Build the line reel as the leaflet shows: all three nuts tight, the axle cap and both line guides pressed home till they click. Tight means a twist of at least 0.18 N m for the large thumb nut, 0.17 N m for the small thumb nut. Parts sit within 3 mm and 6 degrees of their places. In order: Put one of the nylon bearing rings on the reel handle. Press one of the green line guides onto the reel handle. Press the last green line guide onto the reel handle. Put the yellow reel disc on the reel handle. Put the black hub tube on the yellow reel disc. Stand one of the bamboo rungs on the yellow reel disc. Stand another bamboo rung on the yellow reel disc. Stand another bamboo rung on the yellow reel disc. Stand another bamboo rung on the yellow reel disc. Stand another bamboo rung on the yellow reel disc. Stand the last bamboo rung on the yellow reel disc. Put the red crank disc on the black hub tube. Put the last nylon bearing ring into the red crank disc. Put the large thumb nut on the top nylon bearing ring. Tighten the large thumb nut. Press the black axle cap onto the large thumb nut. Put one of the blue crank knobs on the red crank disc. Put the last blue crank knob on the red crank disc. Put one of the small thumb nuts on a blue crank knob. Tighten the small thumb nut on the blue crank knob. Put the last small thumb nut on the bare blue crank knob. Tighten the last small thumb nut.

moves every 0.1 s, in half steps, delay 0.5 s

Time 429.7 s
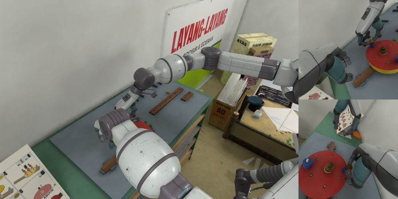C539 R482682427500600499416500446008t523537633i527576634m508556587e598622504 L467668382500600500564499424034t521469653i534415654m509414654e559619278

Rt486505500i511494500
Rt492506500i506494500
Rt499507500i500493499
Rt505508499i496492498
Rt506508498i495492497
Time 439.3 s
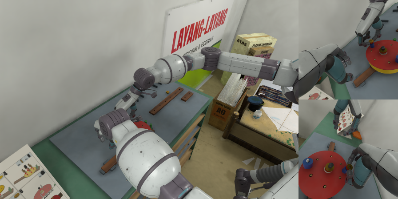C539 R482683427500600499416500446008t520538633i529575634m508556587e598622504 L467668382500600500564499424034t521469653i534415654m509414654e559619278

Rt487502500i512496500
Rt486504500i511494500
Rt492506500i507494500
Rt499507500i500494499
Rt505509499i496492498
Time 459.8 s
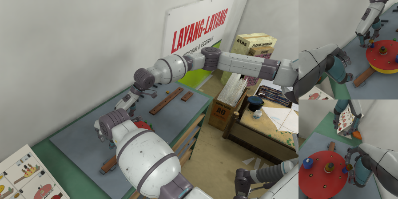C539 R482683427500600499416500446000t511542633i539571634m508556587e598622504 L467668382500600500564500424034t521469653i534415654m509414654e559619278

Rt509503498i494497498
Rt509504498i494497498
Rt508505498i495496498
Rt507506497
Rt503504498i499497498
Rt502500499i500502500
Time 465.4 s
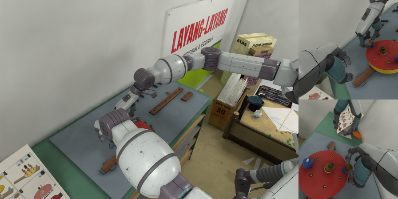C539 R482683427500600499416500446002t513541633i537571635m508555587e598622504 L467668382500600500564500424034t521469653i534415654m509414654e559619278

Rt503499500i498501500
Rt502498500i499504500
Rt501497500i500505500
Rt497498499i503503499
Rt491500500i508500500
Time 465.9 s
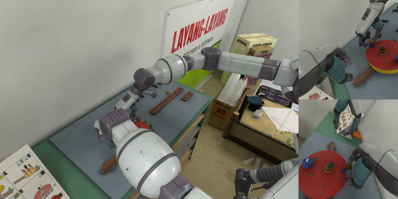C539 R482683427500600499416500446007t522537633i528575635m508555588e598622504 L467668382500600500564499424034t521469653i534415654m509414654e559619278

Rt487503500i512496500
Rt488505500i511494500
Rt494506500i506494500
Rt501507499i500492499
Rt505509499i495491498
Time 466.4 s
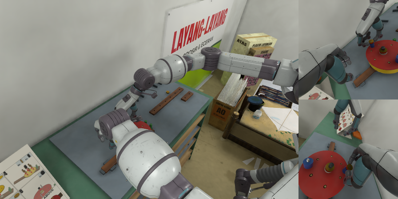C539 R482683427500600499416500446013t522534633i529580635m508555588e598622504 L467668382500600500564500424034t521469653i534415654m509414654e559619278

Rt507506499
Ri496495498
Rt506504498i496496497
Rt507504498i495496497
Rt508503498i494497497
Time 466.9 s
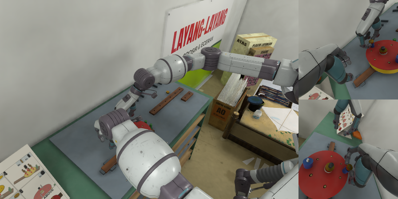C539 R482683427500600499416500446001t511541633i540571635m508555588e598622504 L467668382500600500564500424034t521469653i534415654m509414654e559619278

Rt509504497i494497497
Rt509504497i494496497
Rt509505497
Rt509506497i497495497
Rt505499500i497501500
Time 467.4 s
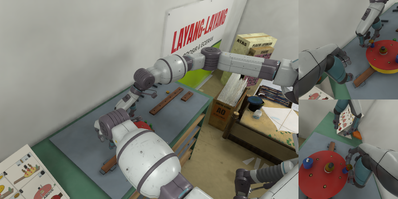C539 R482683427500600499416500446002t514540634i536572635m508555588e598622504 L467668382500600500564500424034t521469653i534415654m509414654e559619278

Rt503498500i498503500
Rt502497500i500505500
Rt499498499i502504499
Rt494500500i507501500
Rt488502500i511497500
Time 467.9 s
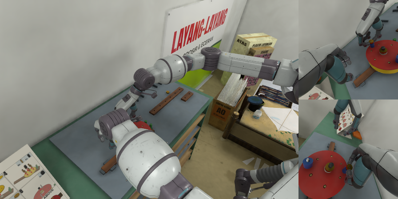C539 R482683427500600499416500446007t522537633i528575635m508555588e598622504 L467668382500600500564499424034t521469653i534415654m509414654e559619278

Rt486504500i512494500
Rt490505500i507494500
Rt498506499i501493499
Rt504508499i496492498
Rt507509498i495492497
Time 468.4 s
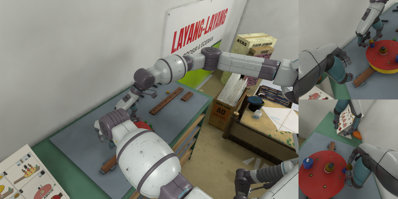C539 R482683427500600499416500446012t520534633i531580635m508555588e598622504 L467668382500600500564500424034t521469653i534415654m509414654e559619278

Rt506505499i496495498
Rt506504499
Rt507504498i495496497
Rt508503498i495496497
Rt509503498i494497498
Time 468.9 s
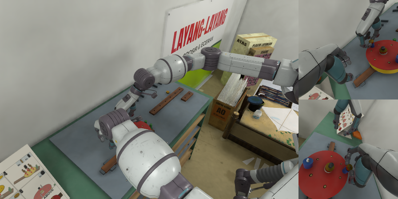C539 R482683427500600499416500446000t511542633i539570635m508555588e598622504 L467668382500600500564500424034t521469653i534415654m509414654e559619278

Rt511504498i495497498
Rt511504497i495496497
Rt510505497i496495497
Ri497495497
Rt506505498i499496498
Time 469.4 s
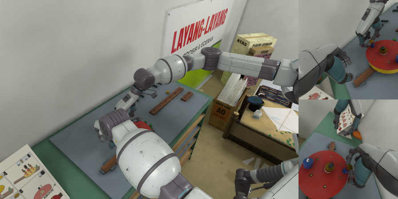C539 R482683427500600499416500446003t513540633i535572635m508555588e598622504 L467668382500600500564500424034t521469653i534415654m509414654e559619278

Rt505501499i499501499
Rt503497500i499505500
hold
Ri500503500
hold
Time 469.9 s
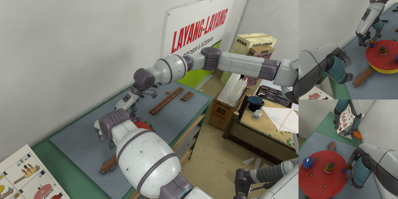C539 R482683427500600499416500446007t521537633i527575635m508555588e598622504 L467668382500600500564500424034t521469653i534415654m509414654e559619278

hold
hold
Ri499501500m500500502
Ri499503500m500500505
hold
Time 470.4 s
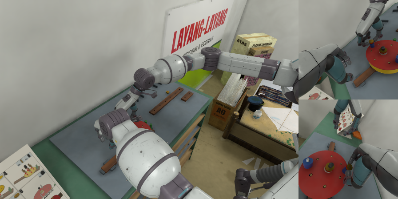C539 R482683427500600499416500446013t524534633i527580635m508555588e598622504 L467668382500600500564500424034t521469653i534415654m509414654e559619278

R500502500t501501500i499500500m500500503
R500504500i500499500
R500504502
hold
R500502500i500498500
Rt500499500i501495500
hold
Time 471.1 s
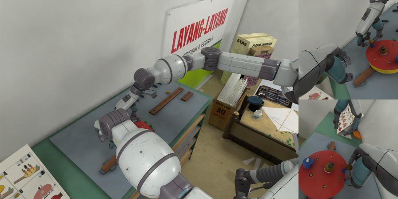C539 R482683427500600499416500446014t524534633i526583635m508555593e598622504 L467668382500600500564500424034t521469653i534415654m509414654e559619278

Ri501495500
Rt500501500i500499500
Rt501509497i501493497m500500498
Rt501514495i502489494m500499496
Rt501511496i502490495
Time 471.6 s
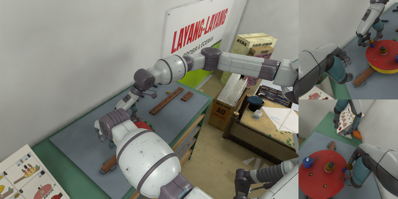C539 R482683427500600499416500446012t524534633i526579635m508555593e598622504 L467668382500600500564500424034t521469653i534415654m509414654e559619278

Rt501512496i502489495m500500496
Rt502513495i502488495m500500496
Rt502515494i502486494m500500496
Rt502517492i502484492m500500496
Rt503519492i503482491m500500496
R500500500500504500500t503519491i503482490m500500496
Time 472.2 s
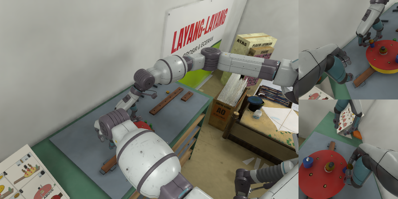C539 R482684427500600499416500446008t524537633i527576634m508554589e598622504 L467668382500600500564499424034t521469653i534415654m509414654e559619278

R500500500500512500500m500500496
R502500500500520500500m500501497e501482506
R500498502500524500500
R500498502502524500500
R500500502502524500500
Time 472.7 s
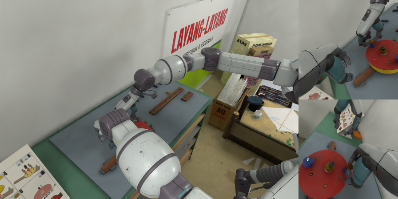C539 R482684427500600499416499446007t523537633i527576635m508554583e598622504 L467668382500600500564500424034t521469653i534415654m509414654e559619278

R500500502500524500500
R500498502500524500500
R502498498500522500500t505518492i503484492m500501499
Rt505519491i503483491
R500498498
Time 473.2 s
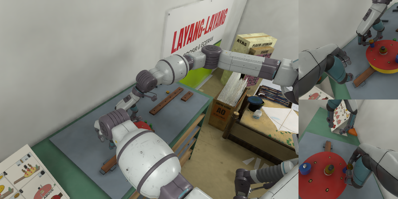C539 R482684427500600499408500460008t522537633i527575635m508555579e598619505 L467668382500600500564500424034t521469653i534415654m509414654e559619278

hold
hold
R500500498500510500500
R500498498500518500500
R502498498502522500500e495488493
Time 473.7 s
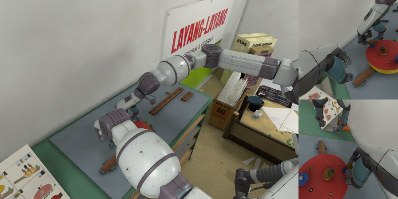C539 R482684427500600499402499478007t522538632i527575634m508556578e598618505 L467668382500600500564499424034t521469653i534415654m509414654e559619278

R500498498502520498500
R500500498502514498500
R500500500
hold
hold
R500500500500506500500
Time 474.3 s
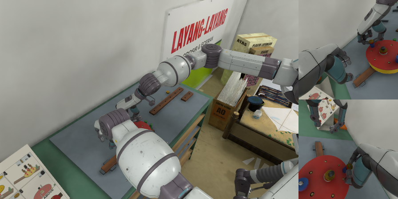C539 R482684427499600499401499488007t522538632i527575634m508556578e598617505 L467668382500600500564499424034t521469653i534415654m509414654e559619278

R500500500500510500500
R500498500500512498500
R500498498500512498500
hold
R500500500502504500500t507519491
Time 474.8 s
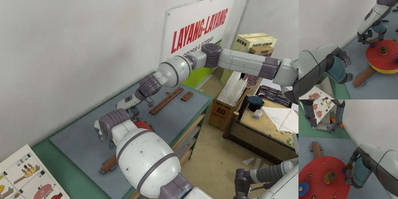C539 R482684427500600499400500494007t522538632i527575634m508556578e597617504 L467668382500600500564499424034t521469653i534415654m509414654e559619278

hold
hold
R500498498500506498500
R500498498500512498500
R500500498500514498500
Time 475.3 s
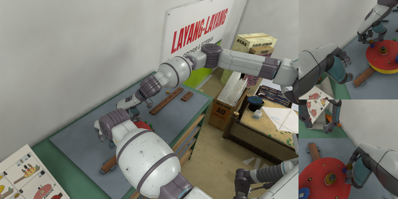C539 R482684428499600498400499502007t521538632i527575634m508556578e597617503 L467668382500600500564499424034t521469653i534415654m509414654e559619278

R502498500502512498500
R502498498502508500500t508519491i503484492
R500500498
Re498492496
hold
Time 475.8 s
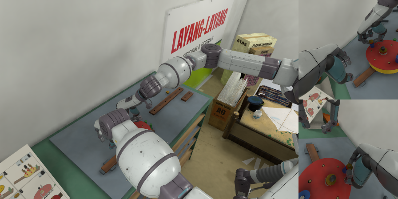C539 R482684428500600499400500507007t521538632i527575634m508556578e596617503 L467668382500600500564499424034t521469653i534415654m509414654e559619278

hold
Rt507515494i502487494
Rt503505498i501495498
Rt500499500i500500501
Ri500501500
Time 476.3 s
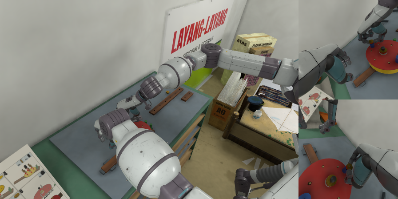C539 R483684428499600499401499511007t521538632i527575634m508556578e596616502 L467668382500600500564500424034t521469653i534415654m509414654e559619278

Rt501499500
R500500500i500501499
Rt501497500i500503500
Rt502493500i499509500m500499504
Rt503489502i498512500m500498509
Rt502494500i498508500m500498509
Rt501499500i499503500m500499509
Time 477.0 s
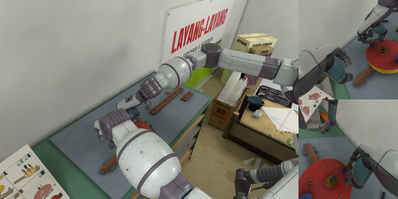C539 R483684427500600499401500511010t520536633i527576635m508556578e596616501 L467668382500600500564500424034t521469653i534415654m509414654e559619278

Rt501502499m500500506
hold
Rm500501502
hold
hold
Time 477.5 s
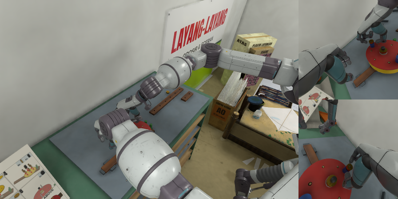C539 R483683427500600499401500511024t523526634i525588635m508554587e596616501 L467668382500600500564500424034t521469653i534415654m509414654e559619278

R500486500
R502472502
R508470513
R518478528500498500500
R533486554500492498500e538488558
R546490577500484498500e554490578
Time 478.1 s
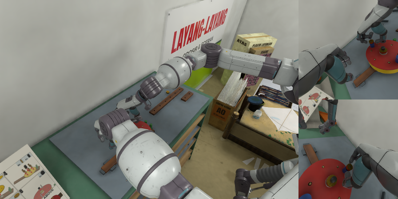C539 R483683427500600499401500511022t524528633i525588635m508555592e596616501 L467668382500600500564500424034t521469653i534415654m509414654e559619278

R554494590500478498500e568494588
R556496594498474500500e574498589
R556500594498476498500e577502585
R558502595500478498500e578502577
R556500594500478498500e579500571
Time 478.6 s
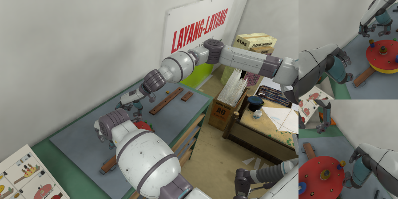C539 R488677436500600500400500507022t524529633i525588635m508555592e600612508 L467668382500600500564500424034t521469653i534415654m509414654e559619278

R556500596500478498500e583500566
R558502595500478498500e582504560
R558500595498480498500e581502554
R558504595498480498500e579506549
R556500594500478498500e580506544
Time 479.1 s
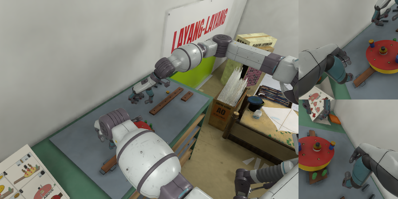C539 R502676460499600500401499486022t524528633i525588635m508555592e619612531 L467668382500600500564500424034t521469653i534415654m509414654e559619278

R556500594500478498500e577508539
R556500596500478498500e575508533
R559502597500480498500e572508529
R556500596500480498500e570508525
R556506594500478498500e561510521
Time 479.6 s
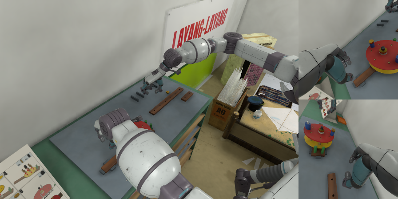C539 R518676485499600500406499467022t524528633i525588635m508555592e641612546 L467668382500600500564500424034t521469653i534415654m509414654e559619278

R556510594500476498500e559514517
R554522592500474498500e548518512
R551538588498474498500e541520509
R544560577500482498500
R536580562500490498500
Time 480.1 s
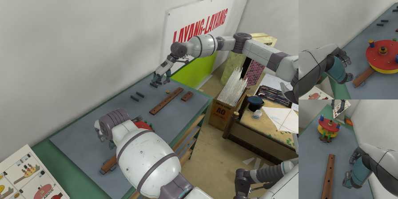C539 R533676510499600501414500449022t524528633i525588635m508555592e661615555 L467668382500600500564500424034t521469653i534415654m509414654e559619278

R523590541
R513590525
R505572509e498522496
R502550504
R500522500
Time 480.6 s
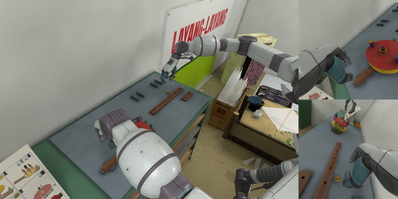C539 R546686533499600500426500433022t524528633i525588635m508555592e674619559 L467668382500600500564500424034t521469653i534415654m509414654e559619278

hold
hold
hold
hold
R499514492
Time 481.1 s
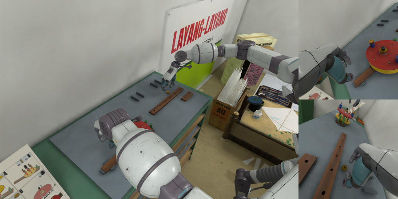C539 R549705537500600500426500432022t524528633i525588635m508555592e675627558 L467668382500600500564500424034t521469653i534415654m509414654e559619278

R500528484
R500536486
R499534494
R500522500
R500508500
hold
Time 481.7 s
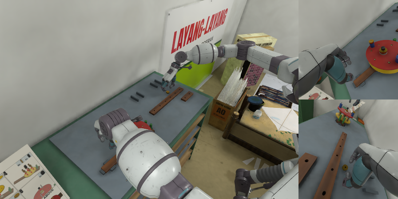C539 R549706537500600500426500433022t524528633i525588635m508555592e675628558 L467668382500600500564500424034t521469653i534415654m509414654e559619278

Rt500501500i500499501
Rt500505500i500496501
hold
Ri501495500
Rt500502500i501495500
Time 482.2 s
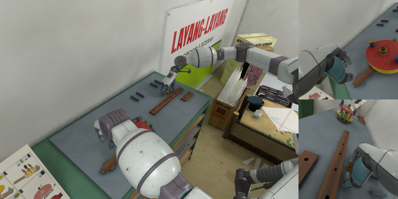C539 R549712535500600500426500433022t524528633i525587634m508555592e674631557 L467668382500600500564500424034t521469653i534415654m509414654e559619278

hold
Rt500502500i500496500
Rt500502500i500496501
Rt500503500i500496501
Rt500503500i501496501
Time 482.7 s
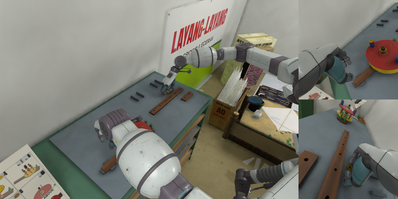C539 R549712535500600500426500433015t524533633i526583635m508555592e674631557 L467668382500600500564500424034t521469653i534415654m509414654e559619278

Rt500500499i500499500
Rt500502499i500498499m500500498
Rt500504498i500496498m500499496
hold
Rt500505498i501495498m500500496
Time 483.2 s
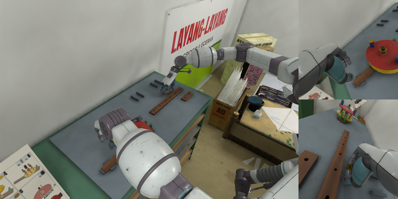C539 R549712535500600500426500433010t524536633i526577635m508555592e674631557 L467668382500600500564500424034t521469653i534415654m509414654e559619278

Rt500505499m500500496
Rm500500496
Rm500500496
Rm500500496
R500498500
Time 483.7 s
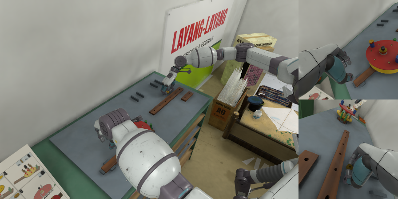C539 R549713535500600500426500433008t524537633i526576635m509554589e674631557 L467668382500600500564500424034t521469653i534415654m509414654e559619278

R500484500t501505498m500500497
R500464500e502480504
R498436496m500501498e503470506
R497412490e507462507
R496400480e501464506
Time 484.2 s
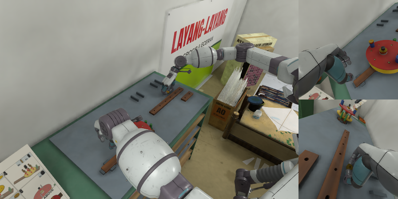C539 R549713535500600500426500433008t524537633i527576634m509554582e674631557 L467668382500600500564500424034t521469653i534415654m509414654e559619278

R492396471e499462504
R486404455e490464501
R480414440500502498500e480468499
R474434423500504498500e471474496
R473452411500504500500e463482493
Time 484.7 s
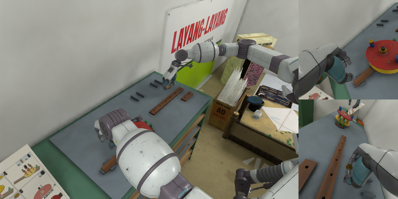C539 R548698534499600500426500433008t525537633i527576635m509555580e675625558 L467668382500600500564499424034t521469653i534415654m509414654e559619278

R469472401500504500500e456486489
R467486397498504500500e450490486
R467496395498504500500e443494483
R467500397500504500500e443494481
R467502395500504502500e439494478
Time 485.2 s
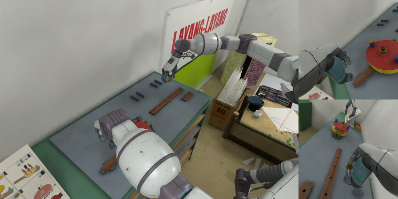C539 R544675518500600501425500434008t525537633i527576635m509555579e672616558 L467668382500600500564499424034t521469653i534415654m509414654e559619278

R467500395500504502500e438494476
R469500395e436496472
R467498397500504502500e433494468
R467500397e435494466
R469502395498504500500e430496460
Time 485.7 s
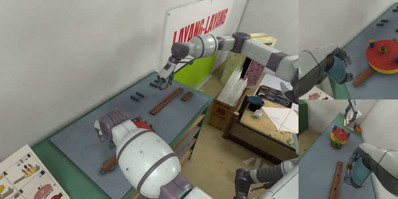C539 R535673491501600500422501437008t525537633i527576635m509555579e658614554 L467668382500600500564499424034t521469653i534415654m509414654e559619278

R469498395498504500500e430494456
R469500395500504502500e429496452
R467500397500504502500e429496446
R467500397500504502500e430496444
R467500397500504502500e430496438
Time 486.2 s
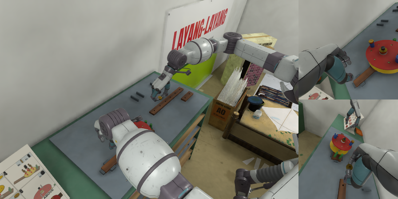C539 R526673463500600500420500440008t525537633i527576635m509555579e640612546 L467668382500600500564499424034t521469653i534415654m509414654e559619278

R467502395500504502500e431500434
R467500395500506502500e435500432
R469506399500506502500e439502431
R473510415e450504440
R480512434e461506450
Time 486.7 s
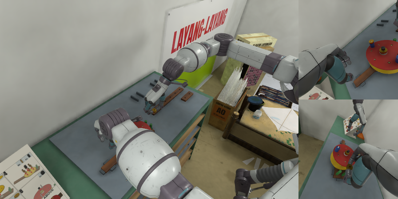C539 R518673435500600500418500443008t525537633i527576635m509555579e621610532 L467668382500600500564499424034t521469653i534415654m509414654e559618278

R487518463e480510472
R496522486
R500514498498500500500
hold
hold
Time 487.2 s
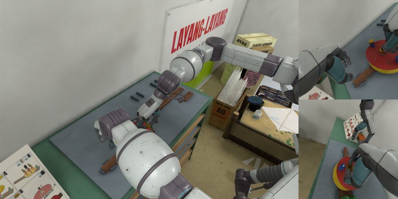C539 R510674409500600500416501446008t525537633i527576635m509555579e604611514 L467668382500600500564499424034t521469653i534415654m509414654e559619278

hold
hold
hold
R500502502
R500506502
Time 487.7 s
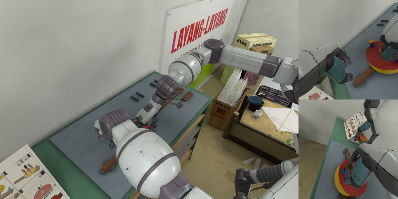C539 R509678406500600500416500446008t525537633i527576635m509555579e601613510 L467668382500600500564499424034t521469653i534415654m509414654e559619278

R500510500
R500508500
R498506500
R498504500
R500504500
R500504500
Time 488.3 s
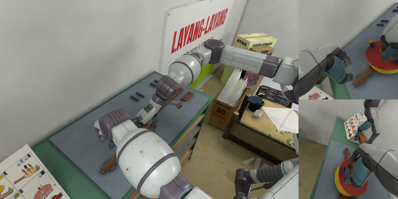C539 R509679406500600500416500446008t525537633i527576635m509555579e601613510 L467668382500600500564500424034t521469653i534415654m509414654e559619278

R500508500
R500510500
R500508500
hold
hold
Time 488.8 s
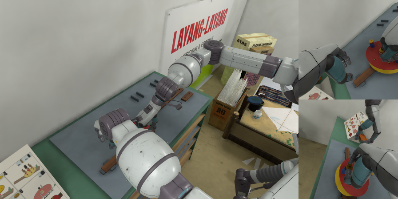C539 R508680406500600500416500446008t525537633i527576635m509555579e601614510 L467668382500600500564500424034t521469653i534415654m509414654e559619278

Rt501507498i501494498
Rt500501499i500500499m500500502
Rt500497500i500505500m500500503
Rt498498500i503504500m500500504
Rt492499500i508502500m500500503
Rt487502500i512497500m500500503
Rt486504500i511495500
Rt492505500i506494500m500500502
